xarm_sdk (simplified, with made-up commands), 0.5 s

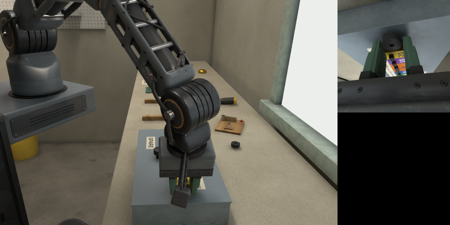R 4 -518 84, 21 14 -97, -57 82 0, 30. Base. Camera -382 -715 404, 80 48 -37, 52 -85 1
arm.set_servo_cartesian([3.8, -518.3, 84.0, -179.9, 14.9, -145.4])
arm.set_gripper_position(267)
base.move(0.0, 0.0, 0.0)

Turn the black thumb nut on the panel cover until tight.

arm.set_servo_cartesian([-25.0, -534.6, 82.6, -179.9, 15.4, -145.6])
arm.set_gripper_position(268)
base.move(0.3, 0.0, 0.1)
